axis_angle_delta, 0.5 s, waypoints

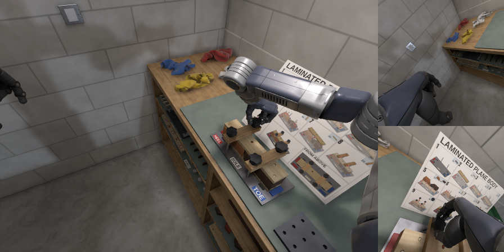R 576 -242 142, 0 0 -100, 21 -98 0, 26, tips 12 24 124, 23 65 125, 4 66 125, -10 43 56, -22 42 51. L 403 382 342, 0 0 -100, -100 0 0, 44, tips 15 -6 124, 15 -87 125, 6 -44 74, -10 -40 66, -21 -39 59. Base. Head 0 46. Camera 116 1 593, 69 0 -72, 0 -100 0

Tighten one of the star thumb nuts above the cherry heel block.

right position: -0.1 0.1 0.0; rotation: 0.29 0.27 -0.92 0.6; gripper: 1.2; thumb: 0.4 1.1 -0.3; index: -0.2 -0.6 -0.2; middle: 0.0 -0.6 -0.2; ring: 0.0 0.0 0.0; little: 0.1 -0.1 0.1
left position: -0.1 0.1 -0.1; rotation: -0.79 0.61 0.03 0.6; gripper: 4.5; index: 0.0 0.0 0.0; middle: 0.0 0.0 0.0; ring: 0.0 0.0 0.0; little: 0.0 0.0 0.0
base: 0.0 0.0 0.0
